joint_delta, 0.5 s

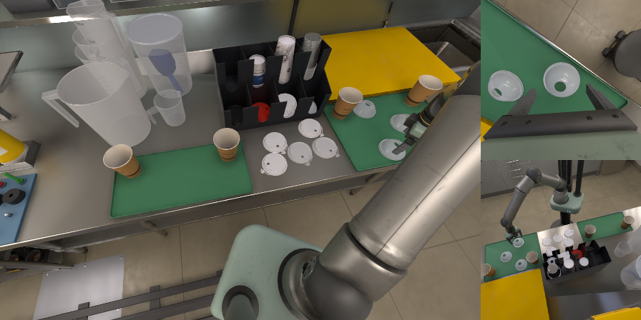R joints 15 42 -12 87 11 47 78, 597 -231 70, 8 -3 -100, -94 32 -9, 100. Torso joints 498. Base. Head 20 60. Camera -6 173 672, 47 17 -87, 35 -94 0

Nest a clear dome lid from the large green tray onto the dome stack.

R502537503512513452503500 B500500500
